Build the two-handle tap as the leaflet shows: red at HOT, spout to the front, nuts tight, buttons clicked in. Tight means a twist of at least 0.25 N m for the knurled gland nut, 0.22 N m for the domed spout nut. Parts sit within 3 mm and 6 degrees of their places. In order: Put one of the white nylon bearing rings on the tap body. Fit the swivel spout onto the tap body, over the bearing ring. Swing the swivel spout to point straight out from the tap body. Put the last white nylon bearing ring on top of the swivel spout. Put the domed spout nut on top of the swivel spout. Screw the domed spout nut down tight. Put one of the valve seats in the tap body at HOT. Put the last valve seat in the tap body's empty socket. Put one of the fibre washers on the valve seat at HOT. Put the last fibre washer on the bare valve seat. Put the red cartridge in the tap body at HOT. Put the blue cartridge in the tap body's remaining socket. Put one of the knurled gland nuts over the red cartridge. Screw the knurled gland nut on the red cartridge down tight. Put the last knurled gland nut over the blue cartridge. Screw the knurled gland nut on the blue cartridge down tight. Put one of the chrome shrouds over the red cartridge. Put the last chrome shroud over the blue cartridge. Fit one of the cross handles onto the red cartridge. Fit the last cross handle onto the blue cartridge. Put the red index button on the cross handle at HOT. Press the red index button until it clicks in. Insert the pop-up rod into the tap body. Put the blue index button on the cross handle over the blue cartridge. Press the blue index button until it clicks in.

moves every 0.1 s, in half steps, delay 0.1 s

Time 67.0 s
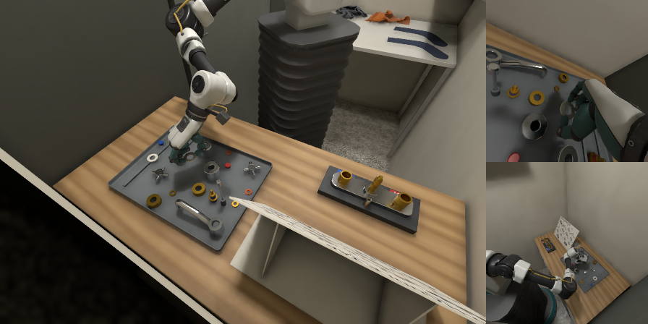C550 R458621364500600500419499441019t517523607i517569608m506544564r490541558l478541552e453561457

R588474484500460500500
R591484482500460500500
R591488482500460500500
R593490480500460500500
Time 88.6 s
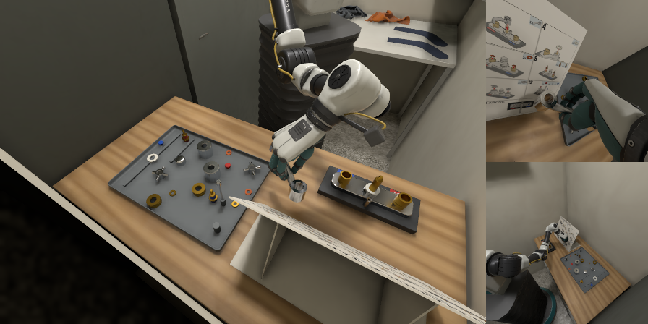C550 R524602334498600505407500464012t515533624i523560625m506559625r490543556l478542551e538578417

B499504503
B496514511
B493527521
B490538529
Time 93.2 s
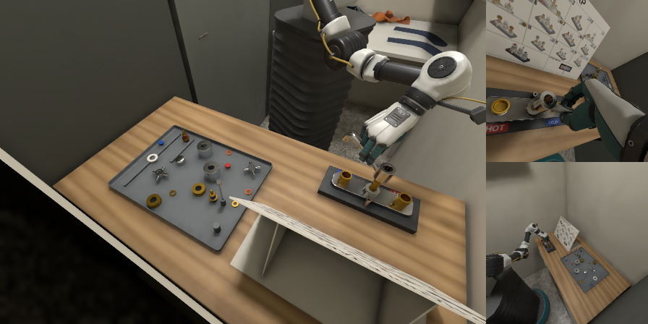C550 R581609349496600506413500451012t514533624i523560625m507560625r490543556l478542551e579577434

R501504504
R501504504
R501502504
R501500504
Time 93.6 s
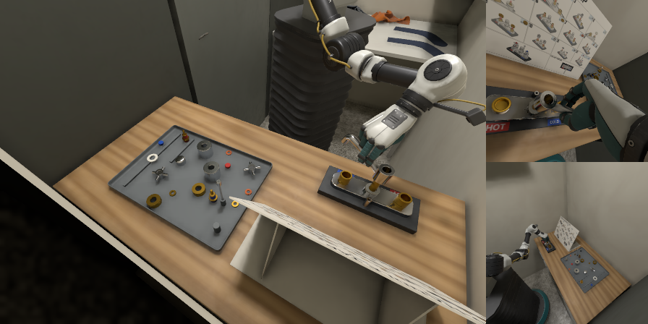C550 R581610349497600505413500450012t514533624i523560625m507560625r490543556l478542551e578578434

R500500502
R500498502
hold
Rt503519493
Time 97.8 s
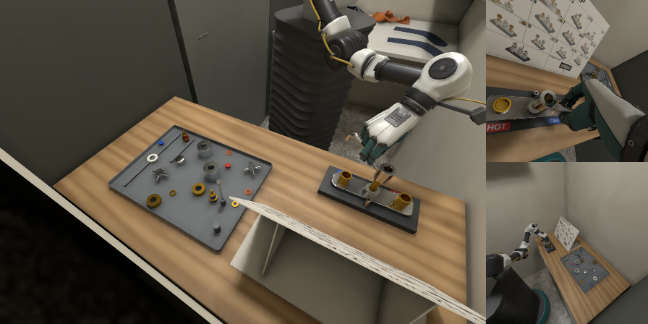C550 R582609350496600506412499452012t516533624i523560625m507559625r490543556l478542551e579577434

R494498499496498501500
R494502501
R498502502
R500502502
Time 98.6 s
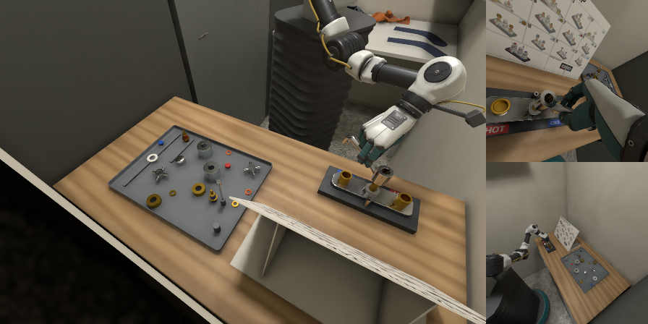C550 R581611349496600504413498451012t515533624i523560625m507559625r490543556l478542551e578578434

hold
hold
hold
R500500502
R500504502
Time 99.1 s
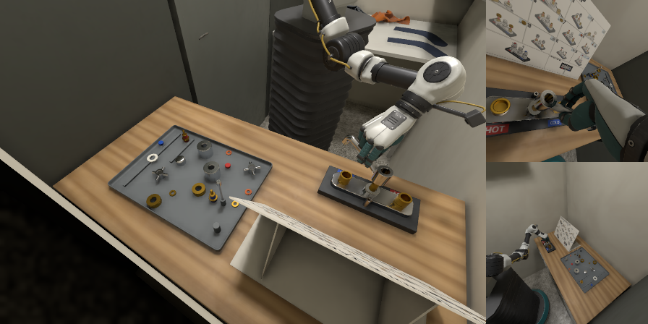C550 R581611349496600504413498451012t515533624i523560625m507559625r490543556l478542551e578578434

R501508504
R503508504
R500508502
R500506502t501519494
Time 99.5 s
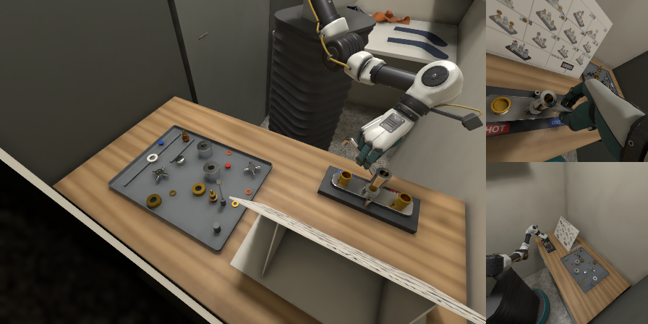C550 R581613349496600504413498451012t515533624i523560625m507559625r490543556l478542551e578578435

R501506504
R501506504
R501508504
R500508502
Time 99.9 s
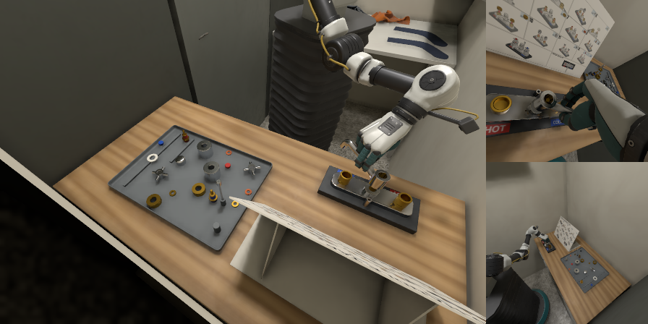C550 R581616349496600504413498451012t515533624i523560625m507559625r490543556l478542551e578579435

R500506502
R500506502
R501506504
R501508504
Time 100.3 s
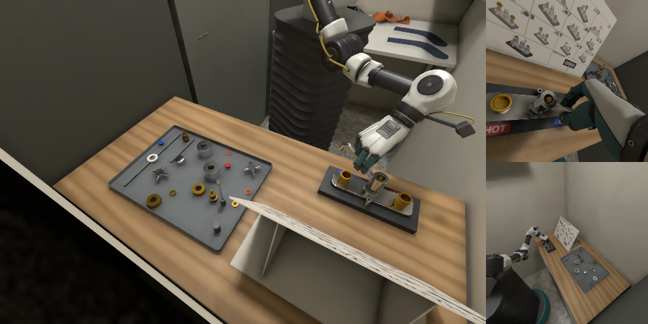C550 R581618349496600504413498452012t515533624i523560625m507559625r490543556l478542551e578579435

R501508504
R500506502
hold
R500496502
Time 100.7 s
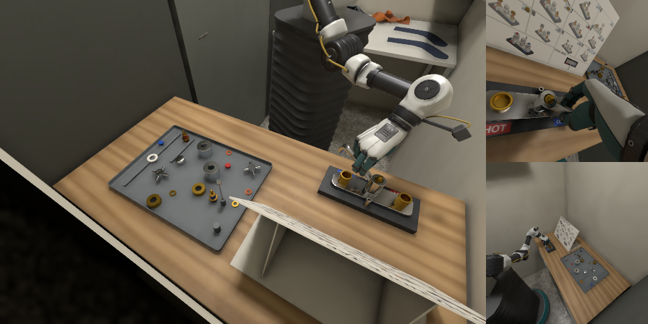C550 R581621349496600504413498451012t515533624i523560625m507559625r490543556l478542551e578579436

hold
hold
R501496504t501510497i500496499m499495498
Rt499500500i500499500m500499500
Rt500498500i500502500m500502500
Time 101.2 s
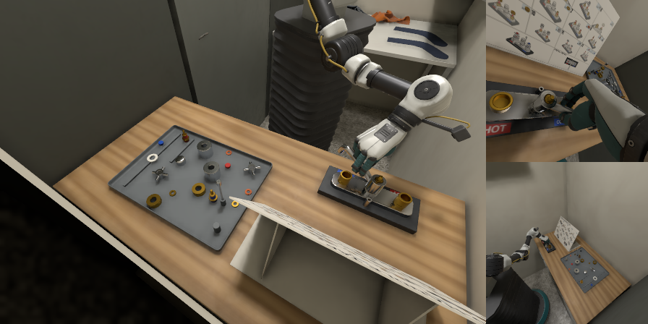C550 R581621349496600504413498451013t515532625i524561625m506560625r490543556l478542551e578579436

R502494502t500496500i500504500m500504500
Rt500492499i500510500m500510499r500499502l500499501
Rt501492499i500507500r501497503l501498505
Rt501496500m500506500r500498506l500499503
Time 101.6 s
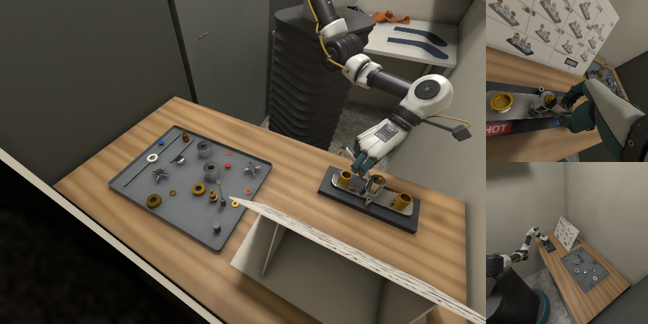C550 R581621349496600504413498451029t515524624i524569625m507569625r490542557l478541552e578579435

Ri500501500m500501500r500499504l501498506
hold
Rr500500502
R501486504r500500502l500500502
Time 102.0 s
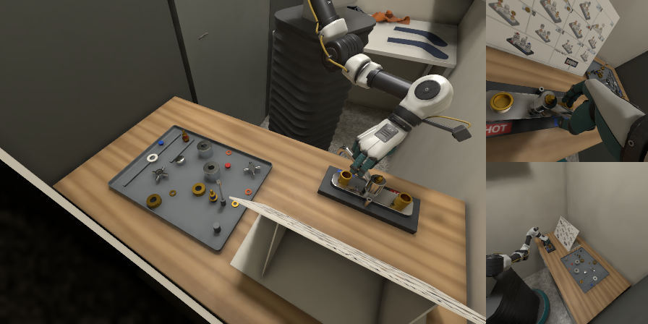C550 R581621349496600504413498451031t515524625i524569625m506570625r490540562l479539558e578579435

R501470504r500500502
R501462504r500500502
R500462502r500500502
R500472502r500500502
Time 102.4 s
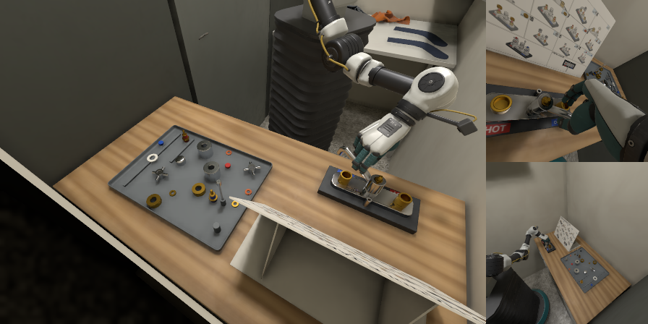C550 R581616349496600504413498451031t515524625i524569625m506570625r490540564l478539559e578579435

R500478502
hold
hold
R501496504
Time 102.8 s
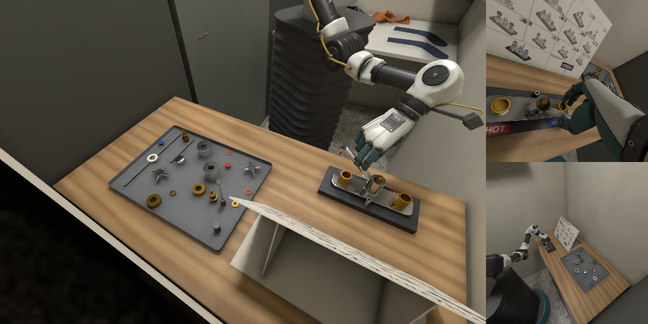C550 R581613349496600504413498451031t515524625i524569625m506570625r490540566l478539559e578578435

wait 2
R497482505500498500500t500506500i500495500m500495500
R491470506500496500500
R468466513495490497500i500495500m500495500
R449480521494482493500t500505500i500495500m500495500
R447510521494482493500t500504500i500495500m500495500
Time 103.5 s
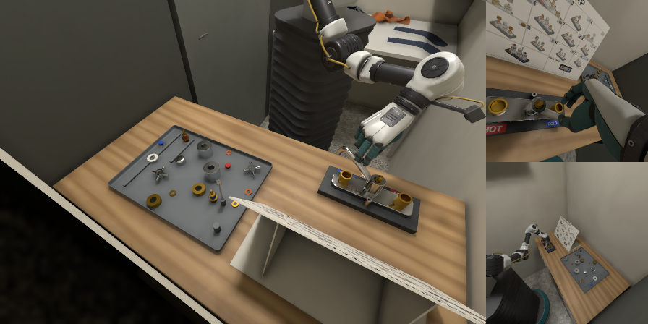C550 R579609350497600503414499449021t515529625i524565625m506565625r490540566l478539559e576580436

R462536516495488497500t500505500i500495500m500495500
R482542510498494498500t500505500i500495500m500495500
R497530505t500505500i500495500m500495500
R502516502t500505500i500495500m500495500
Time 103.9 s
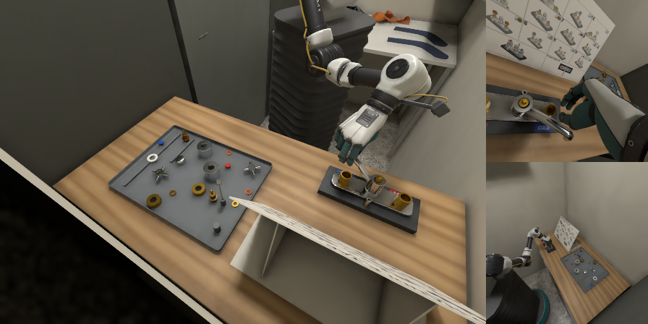C550 R570614353500600500419500441009t515534625i524559625m506559625r490540566l478539559e568588442

R502508502t499505500i500495500m500495500
Rt499505500i500495500m500495500
Rt500502499i500498499m500499499
Rt501507498i499496499m500497499r500500499l501500499
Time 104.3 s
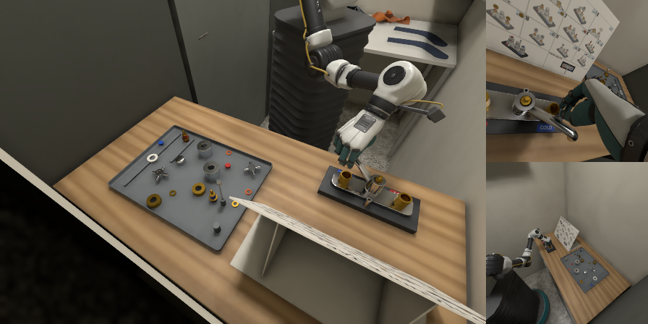C550 R571617353500600500420500441000t515540625i524553626m507553625r490540566l478539559e567589442

Rt501509497i499495498m499496498r500500497l501500497
Rt501509497
R505496505500498500500t500503499i499498499m500498499r500500497l501500497
R510496508500496500500r500500497l500500498
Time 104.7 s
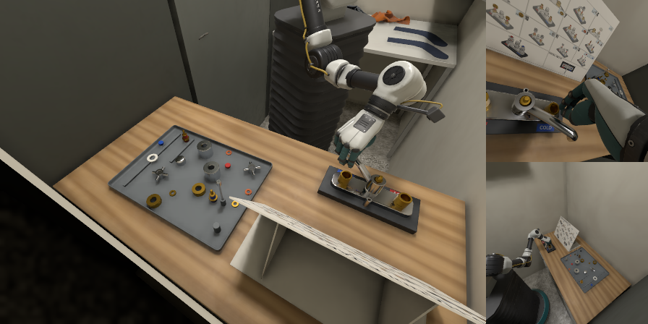C550 R571617353500600500420500440000t515543624i524551625m506551625r490540563l479539556e567589442

R515496511500490500500r500501498l500501498
R517496513498482500500
R515498513498474500500
R513496512500470500500
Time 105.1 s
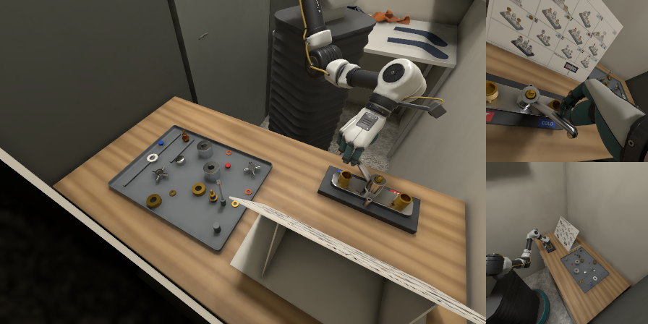C550 R573617354500600499425500433000t515542624i523551625m507551625r490541561l479540555e568590445

R511498512500468500500
R513496512500464500500
R515498511500462500500
R516496509500462500500
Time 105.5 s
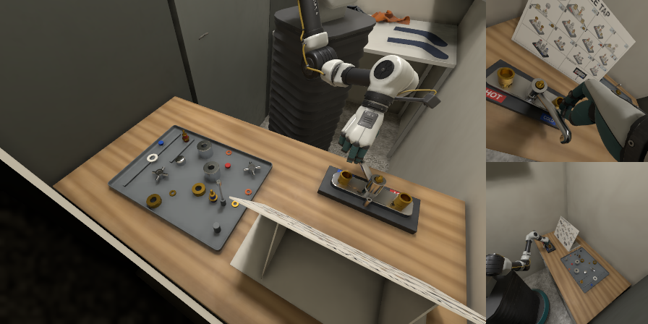C550 R575617356500600500443500418000t515542624i523551625m507551625r490541561l479540554e566593449

R514496509500464500500
R514496509500462500500
R512496510500462500500
R512496510498462500500
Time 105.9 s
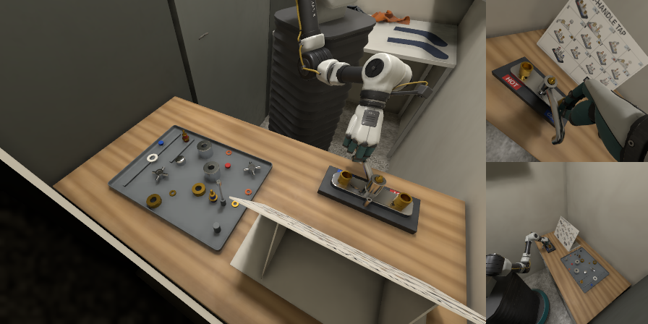C550 R579617358500600500470500405000t515542624i523551625m507551625r490541561l479540554e563596453

R512496510500462500500t501507498i499496499m499497499r500501499
R514498507500462498500t501508497m499496498r500501498l500501498
R516496507500462498500r500501497
R522498508500464500500l500501498
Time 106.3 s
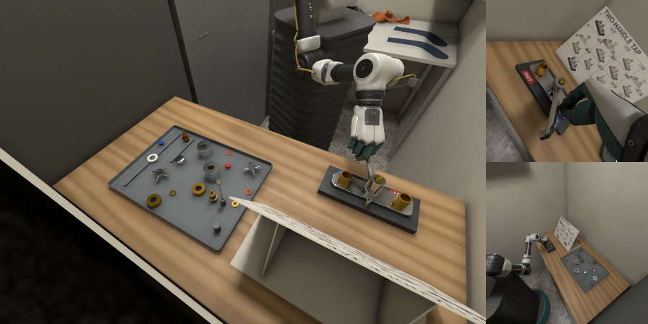C550 R581617359500600500493500400000t515543624i523551625m506551625r490542559l479541553e560597454

R526496509500466500500m500497499r499501498l500501498
R528496508500470500500r499501498
R524496505500476500500t501503499i500498499m500499499r500500499l501500500
R521496502500480498500m500499499r500499501l501499502
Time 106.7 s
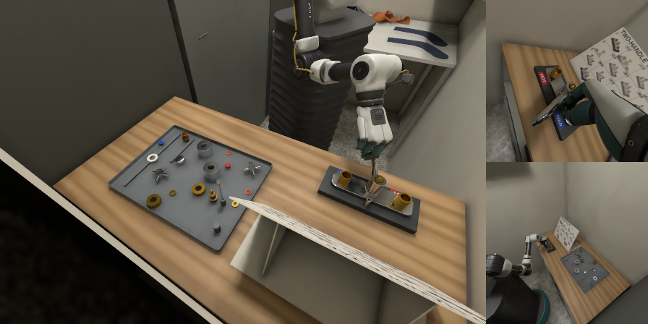C550 R586617360500600500518500402000t515543624i523551625m506551625r490543557l478542551e559597454

R518496500500484498500r500499503
R515496501500486500500l500499502
R515498503500486500500r500500502l500499502
R513498503500488500500
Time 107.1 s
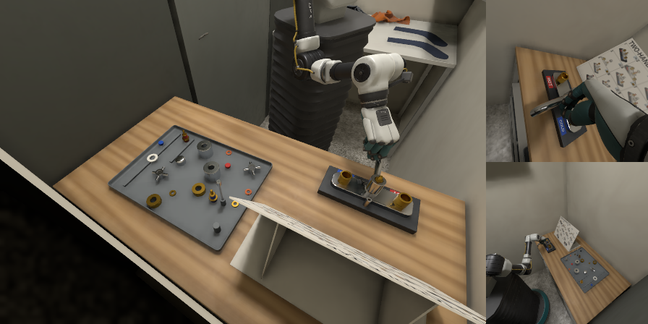C550 R589617360500600500527500404000t515543624i524551625m506551625r490542559l478541554e559597454

R511498502500492500500
R506496501500496500500
hold
hold
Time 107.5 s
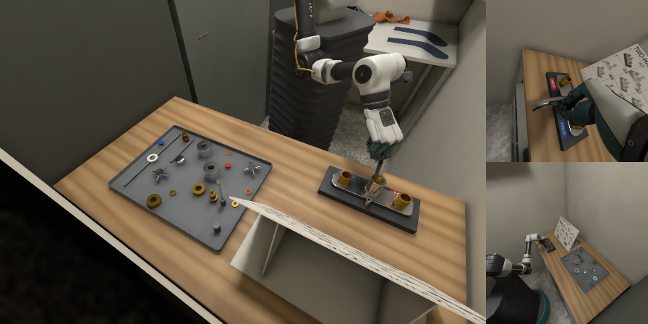C550 R591617360500600500532500405000t515543624i524551625m506551625r490542560l478540555e559597453

hold
R497496505
R495494507
R495482507
R493468504
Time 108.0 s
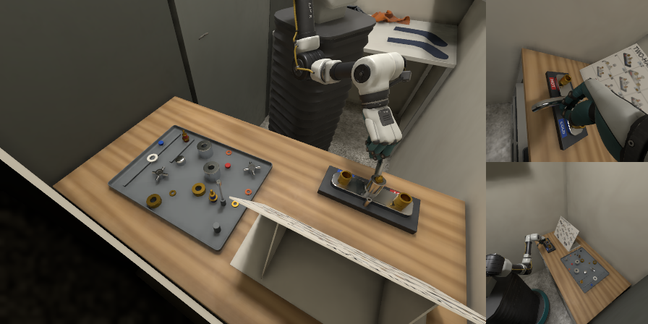C550 R590616360500600500532500405000t515543624i524551625m506551625r490542560l478540555e558597453

R467466497498504500500
R435476493500508500500
R410488490500510500500
R402494490500512500500
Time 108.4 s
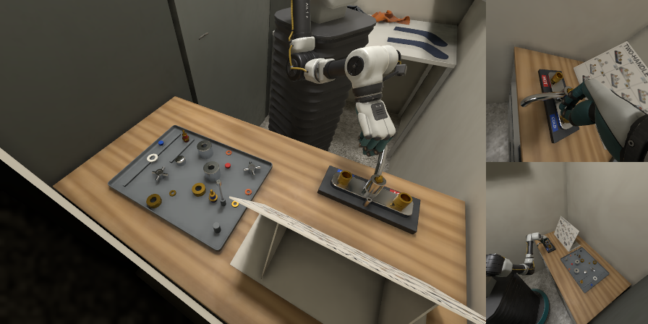C550 R578611359500600500528500404000t515543624i524551625m506551625r490542560l478540555e547596450

R406496491500512500500
R414496491500510500500
R437496493500508500500
R458496496
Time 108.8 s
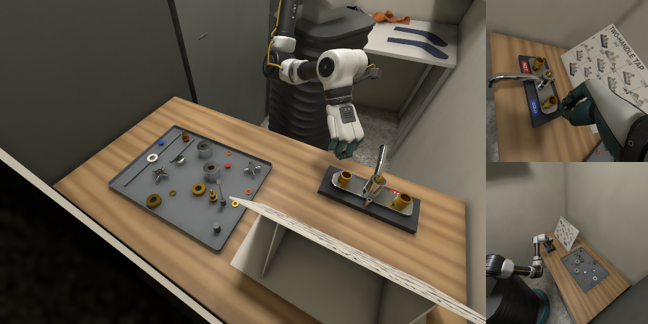C550 R562611357500600500522500402000t515543624i524551625m506551625r490542560l478540555e532594449

R480496500
hold
hold
hold
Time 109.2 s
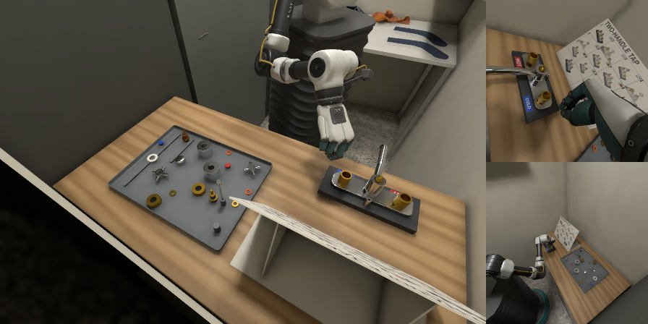C550 R558611356500600500520500402000t515543624i524551625m506551625r490542560l478540555e524592449

hold
hold
R502498500
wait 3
Rt500502500i500501501m500498499
Rt500490502i501514503m499492492r500500501
Rt500475504i498533503m499487476r500500502l501500501
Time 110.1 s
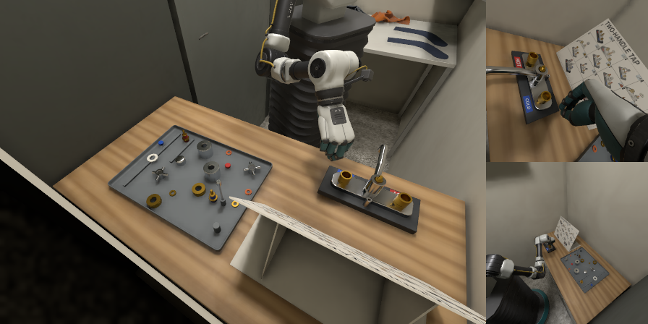C550 R558611356500600500520500402000t515542624i524553626m506551624r490542560l478540555e525592449

Rt498462502i496544500m500490460l500500502
Rt501462499i494536497m501500460r500500502
Rt501469496i495523495m501505476r500500502l500500502
Rt501481496i495511496r500500502
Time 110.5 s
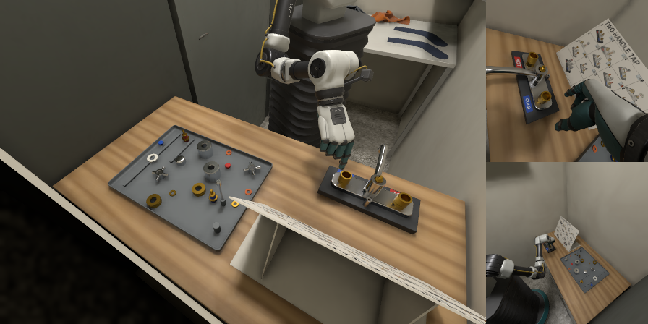C550 R558611356500600500520500402045t514507627i521595627m506540584r490542562l478540556e525592449

Rm500501498r500500502l500500502
hold
Ri499503499r500499501
Rr500499501l501499501 B501500496
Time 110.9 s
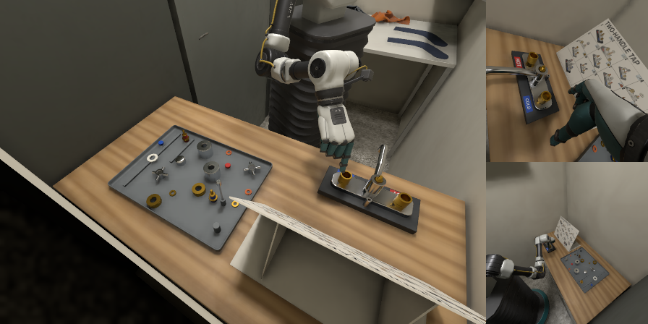C550 R558611356500600500520500402069t515488623i516602625m506543575r490541565l478540559e525592449

B505500484
B511499468
B516498453
B520497441
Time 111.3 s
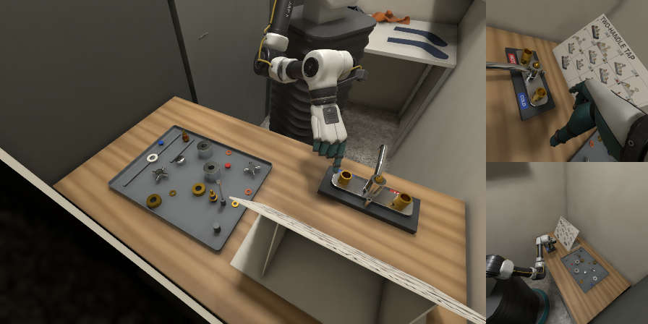C550 R552611356500600500516499401071t515488623i515606624m506543575r490540566l479539559e523592450

B522496434
B523496431
B522497434
B519497440
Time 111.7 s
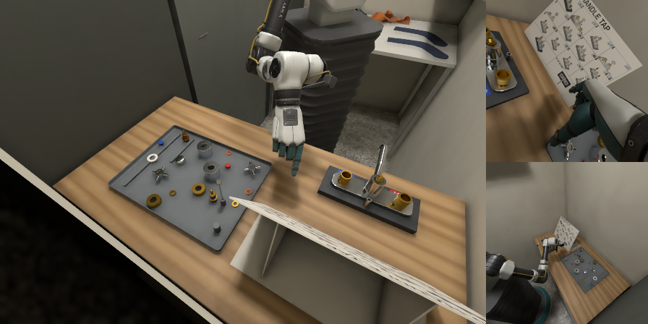C550 R526611355500600500497500400071t515488623i515606624m506543575r490540566l479539559e515592454

B516497451
B511498466
B506500483
hold
